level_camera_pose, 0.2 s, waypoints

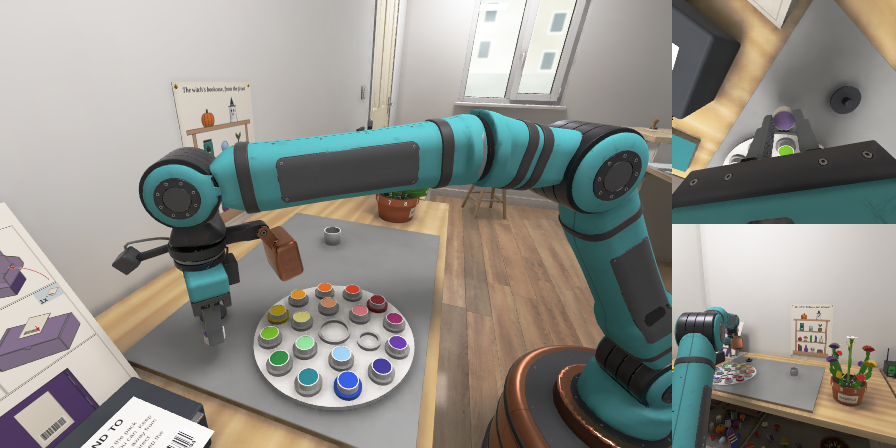R -179 345 363, 0 100 0, -50 0 86, 28. Camera 417, 1 42 91, 100 -2 0
R455586341500600500450500586028

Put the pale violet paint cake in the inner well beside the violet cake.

R470585342500600500450500586000
